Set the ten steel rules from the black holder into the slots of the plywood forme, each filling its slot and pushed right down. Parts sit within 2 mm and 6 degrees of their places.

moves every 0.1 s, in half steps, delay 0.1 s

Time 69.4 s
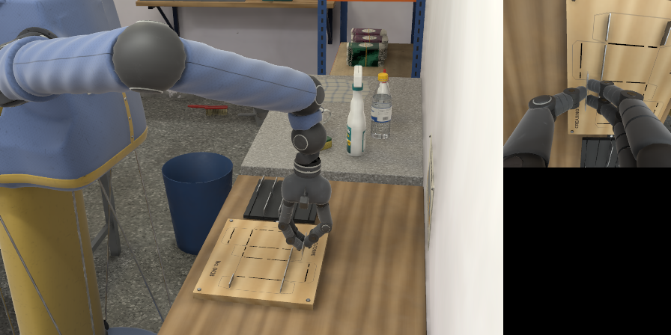C526 R523716591495600502402495520000t500489676i515508677m485508677e455581528

R497516456e480514477
R499514482e495510492
R498508498e500504498
R498502504
Rt500523488m500481490
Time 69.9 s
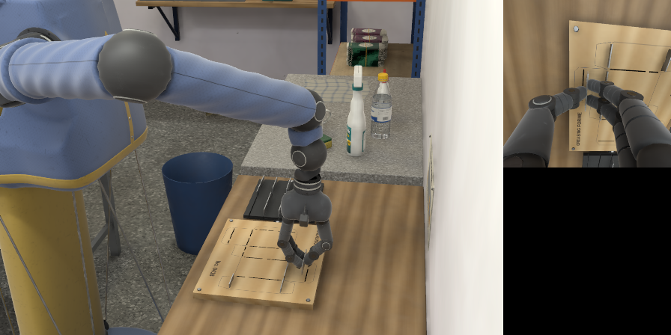C526 R523720582495600501402495520000t500489676i515508677m485508677e450583522

R500498502500500498500
hold
R498496502
hold
hold
hold
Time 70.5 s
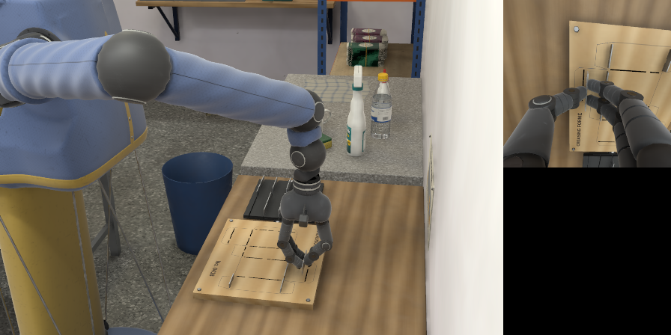C526 R523720582496600501402496520000t500489676i515508677m485507677e450583522

R500496504
hold
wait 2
R504504502
R508510499
R506510500500502500500
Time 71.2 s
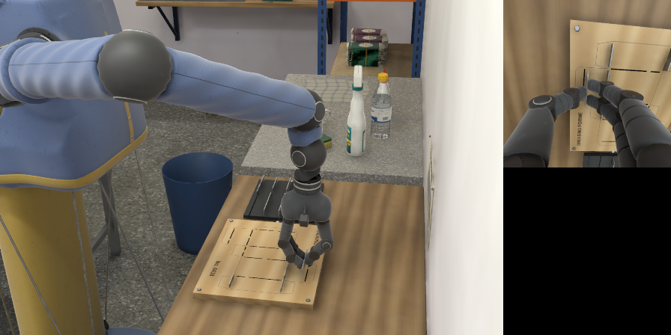C526 R523721582496600501402496520000t500489676i515508677m485507677e450584523

R502508502
R500506504
R498504502
R498504502
R498504502
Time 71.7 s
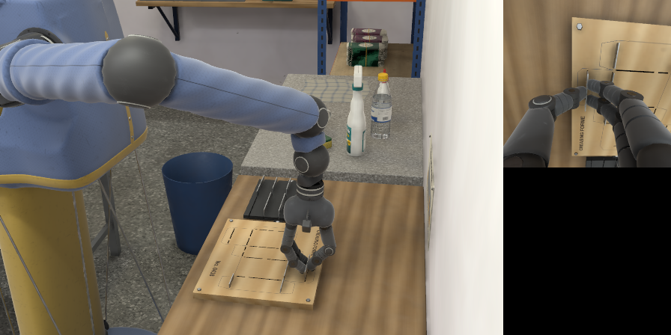C526 R524724582496600501402496521000t500489676i515508677m485507677e451586523

R500504502
R500504502
R498502504i500480490
hold
hold
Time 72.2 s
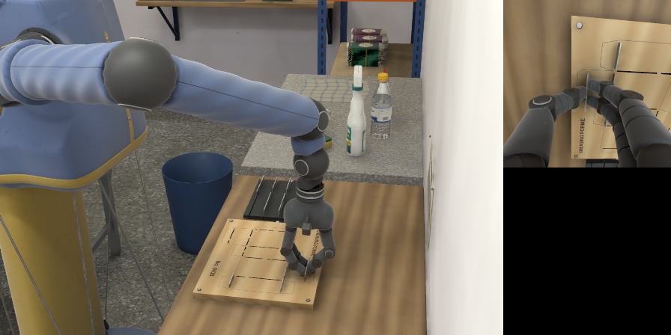C526 R524725582496600501402496521000t500489676i515508677m485508677e452587523

R498500502t500517492i500485493m500485493
Rt500506498i500495498m500495498
R498496502t500499500i500501500m500501500
R500492502t500498500i500502500m500502500
R500480504500500504500t500497500i500503500m500503500
R500468504501500508500t500504499i500499500m500498500
R500472504t500515494i500491497m500490496
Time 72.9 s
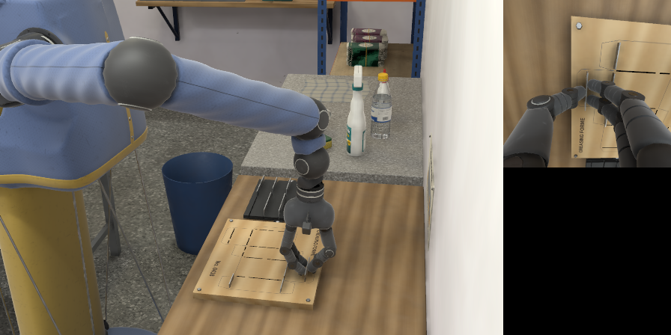C526 R524724582495600501402495521001t500486676i515510677m485510677e452586523

Rt500523488i500483493m500483492
Rt500522488i500482492m500482492
R500500502
R500502502
R498504502t500518490
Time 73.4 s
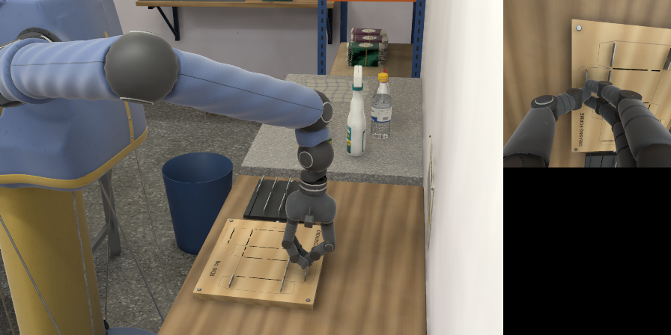C526 R524721582492600502403492521000t500495673i515504675m485504675e452585524

R498508502t500516491i500488494m500487493
R498512502t500510494i500492496m500492496
R498516504t500511494m500491496e506510502
R498518504t500518490i500486493m500485493
R498512502t500516492i500488494m500487494
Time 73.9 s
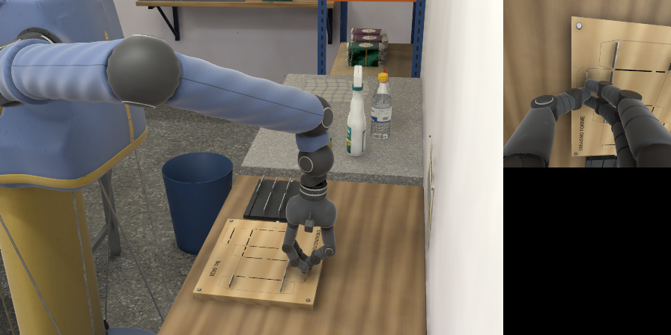C526 R525724582492600502403492521000t500495673i515504675m485504676e453586524

Rt500512494i500490496m500490495
Rt500511495i500491496m500491496
Rt500507497i500494498m500493498
R498506502t500505498i500495498m500495498
R498492502t500501499i500499499m500499499
R496474504t500493502i500507501m500506501
R493460519t500488503i500511502m500512502
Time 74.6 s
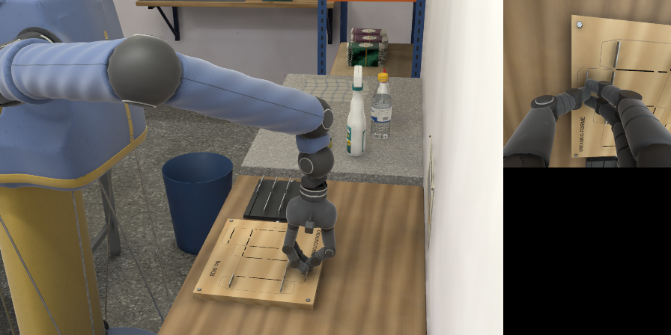C526 R525724582492600502403492521000t500494674i515505676m485505676e453586524

R489458537t500488503i500511502
R481472570
R475490596e532500530
R474498612e543502541
R470500615e545504545
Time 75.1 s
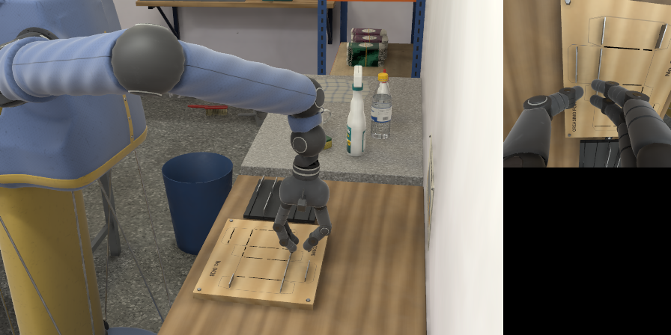C526 R521717596493600501402493521012t500482676i515517678m485516678e456582528

R468498615e543506543
R470498615e546510547
R471498616e548510553
R471498616e548508557
R470498615e549512561
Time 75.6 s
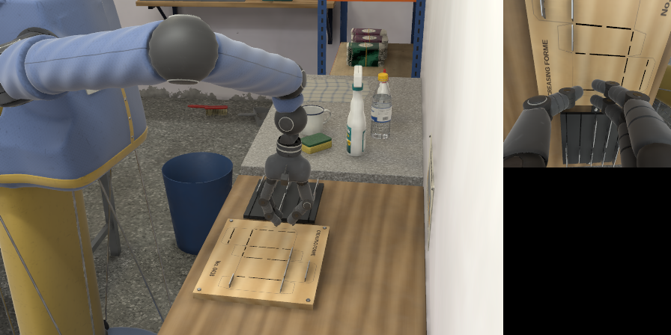C526 R513717627493600501403493521012t500482677i515517678m485517678e470583543

R470498615e549514565
R470504613e547514567
R472510604e543516565
R480512578
R487510547
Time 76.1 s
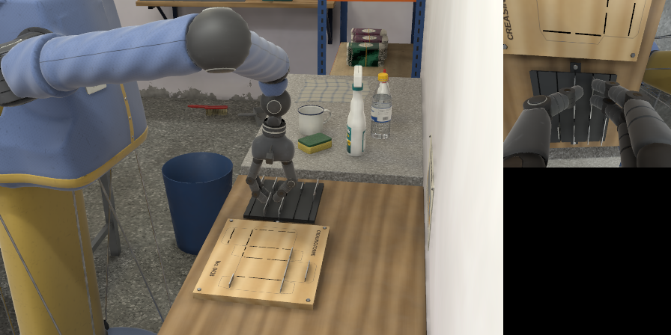C526 R505718657493600501403493521013t500482677i515517678m485517678e484585563

R494506521
R496500506502500500500
hold
R500498502
hold
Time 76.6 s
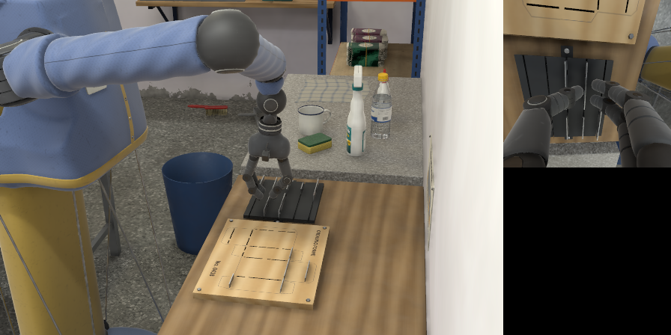C526 R504720663493600502403492521013t500482677i515517678m485517678e486587567

hold
R500500502
hold
hold
R498498502
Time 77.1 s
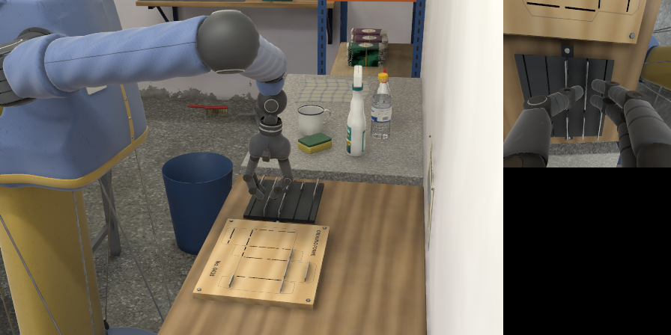C526 R504720663493600502403492521013t500482677i515517678m485517678e486588567

hold
hold
R500512504
R500526504
R498528504
R496522504
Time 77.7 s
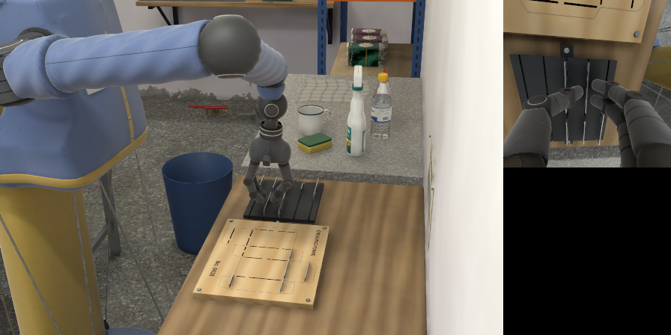C526 R504724664492600502403492521013t500482677i515517678m485517678e487590568

R498512502
R498502502
Rt500503500i500496500m500496500
R498502502t500504500m500495500
Ri500496500m500495500
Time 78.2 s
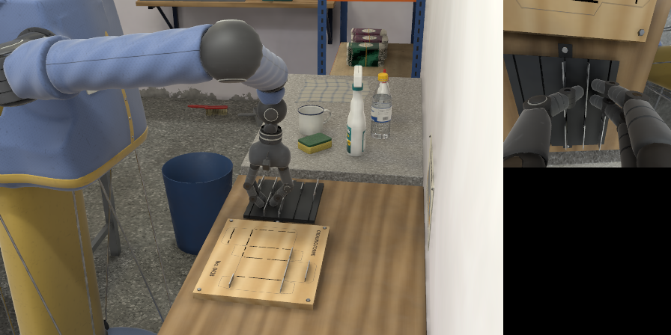C526 R504726664493600502403493521009t500483676i515516678m485515678e488592568

Rt500504501i500495500m500495500
Rt500503501m500495500
Rt500504501i500495500m500495500
R496500502t500501500i500499500m500499500
R496494502t500509495i500493497m500492496
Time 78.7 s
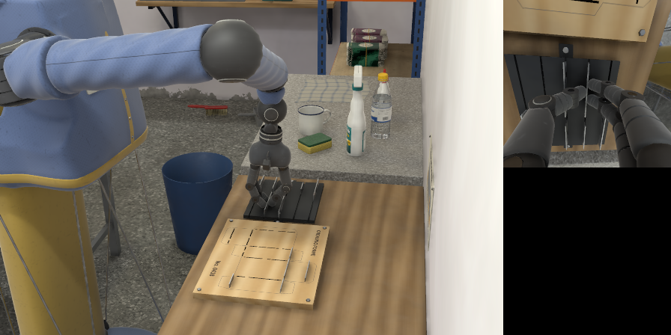C526 R504726664493600502402493521000t500488677i515510678m485510679e488592568

R498484502t500519490i500486493m500485492
R504470502t500525485i500481490m500480489
R508464501t500524487m500481490
R514470499m500481491e494476496
R520478499
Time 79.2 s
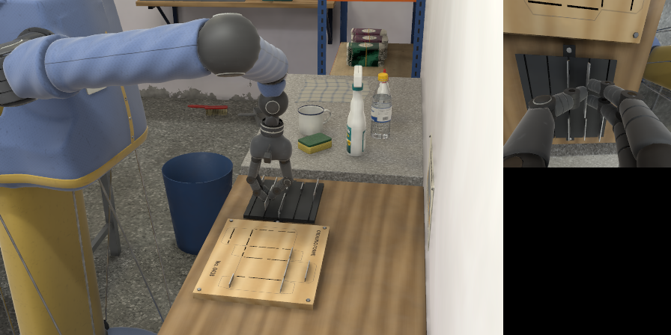C526 R505721663493600502402492521000t500490675i515509677m485508677e487589567

R514486499
hold
hold
hold
R500488498500508500500
R499478490500520500500
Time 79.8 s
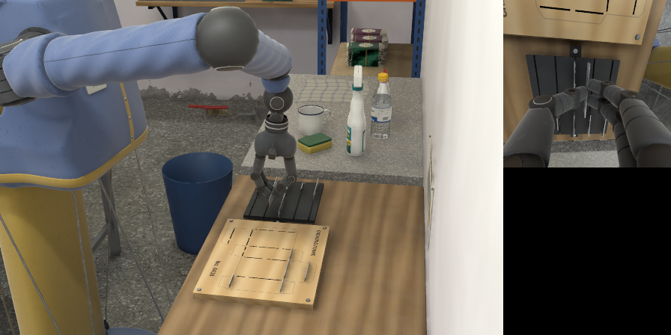C526 R508718663493600502403492521000t500490675i515509677m485508677e486586567

R498484476500536502500
R499494464500550502500
R499498458500560500500
R499498458500562500500e469518440
R499498458500562502500e470516446
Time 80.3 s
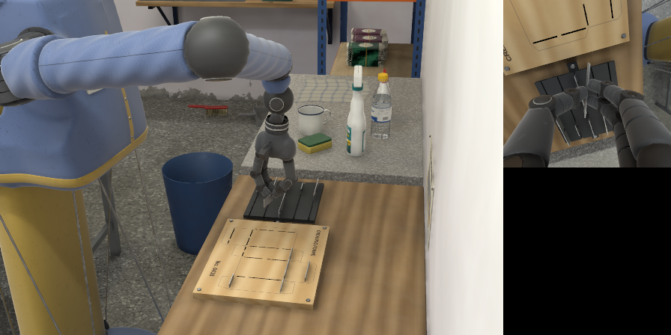C526 R508716655493600505417492556000t500490675i515509677m485508677e481589556

R499498460500562502500e468518444
R499498460500560500500e466520442
R497498458500560500500e466520448
R497498458500562500500e464518449
R499498458500562500500e464520451
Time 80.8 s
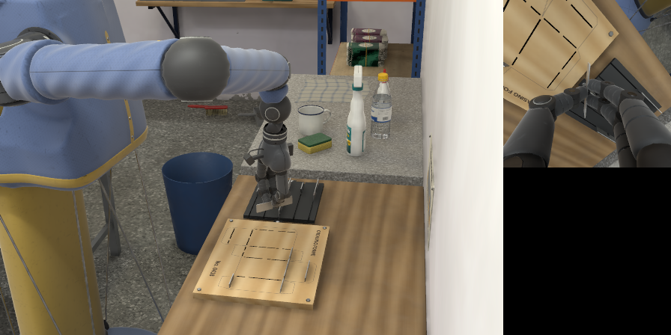C526 R508716643497600509462491592000t500490675i515509677m485508677e472593542

R499502460502560500500e465516456
R499506462500556500500e467516456
R498512472500540500500e478524472
R499516484500524500500e487522481
R498516496500512500500
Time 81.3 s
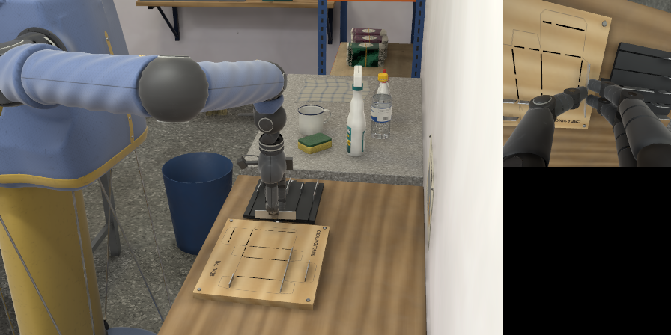C526 R508718632502599510514490599000t500490675i515509677m485508677e463597531

R500510502
hold
R498498502
hold
hold
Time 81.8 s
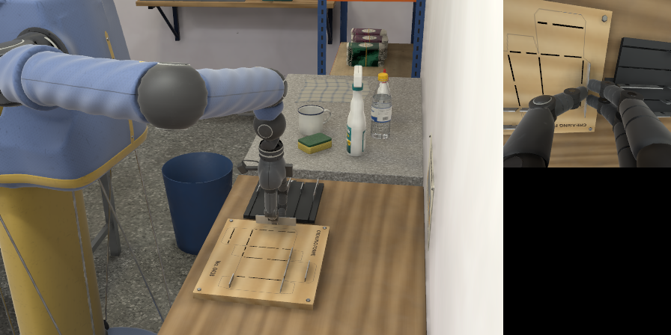C526 R508720631502599510519490598000t500490675i515509677m485508677e463600530

R498504496
R495510488
R495510492
R498508498
R500506502
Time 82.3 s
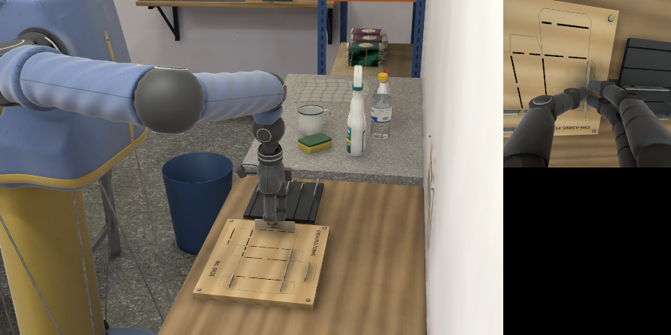C526 R507722629503599510519490598000t500490675i515509677m485508677e462601529

R500504504
R498504504
R498504502
R498504502
R500506502
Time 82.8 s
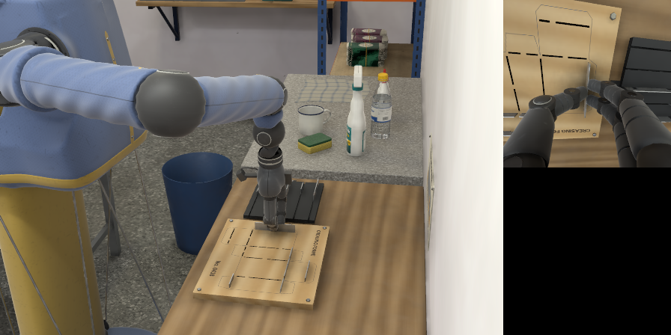C526 R507724629502599510519490598000t500490675i515509677m485508677e462603529

hold
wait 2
R498500502t500512495i500490496m500490496
Rt500499500i500499500m500499500
R498498502t500498500i500501500m500501500
R498494502t500497500i500503500m500503500
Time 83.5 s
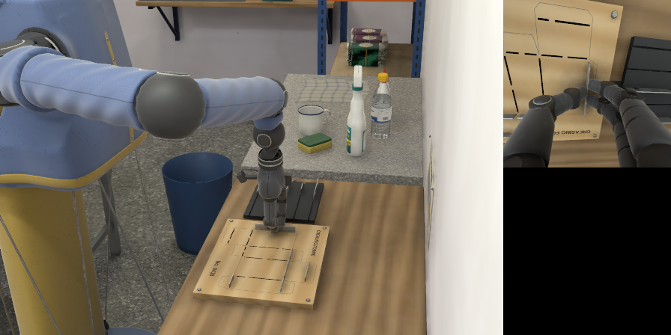C526 R507725629503599510519490598000t500490676i515509677m485509678e462603529

R500480502498502500500t500497500i500504500m500504500
R500468504496502500500t500502499i500498499m500497499
R500474504496500500500t500513495i500489496m500488496
Rt500522490i500481493m500480492
Rt500500502i500498501m500499501
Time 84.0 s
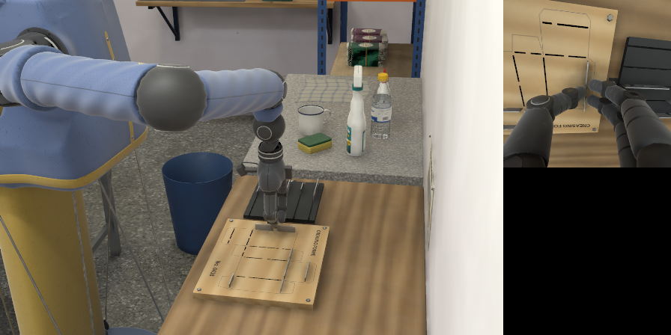C526 R508721629503600508520492598000t500490674i515509677m485508677e463600530

R500500502t500498504i500501503m500502502
R498502502t500503499i500498499m500496499e500496502
R498506504t500516492i500487494m500486494e502498504
R498508504t500517491i500485493m500485493e502512502
R498512502t500513494i500489496m500489495e500514498
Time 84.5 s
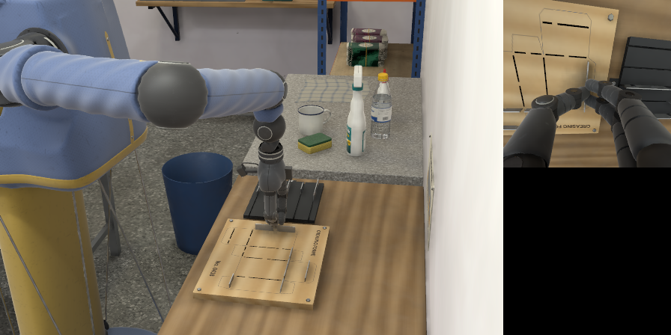C526 R508722629502600508520492598000t500494675i515505677m485505677e463599531

R498518500t500510496i500492497m500492496e500516498
R498520502t500510495m500491496e502520500
R498514502t500509495m500492496
Rt500508496i500493497
Rt500504498i500496498m500494498
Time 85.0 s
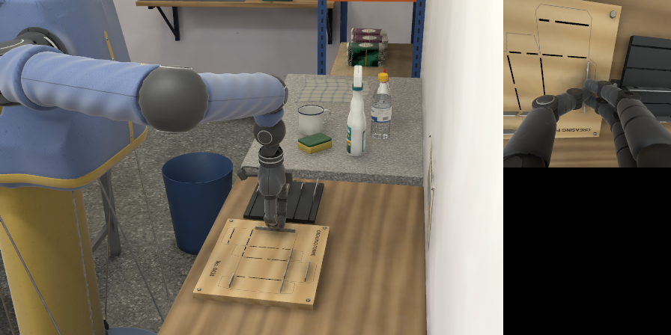C526 R508724629502600508520492598000t500495674i515504677m485504677e464601531

Rt500500501i500499500m500497500
R498508502
R498494502t500497501i500502501m500501500
R498478504498498500500t500492501i500507501m500507500
R503464514500490500500t500489501i500511501m500512500
R508458531500478500500i500510501
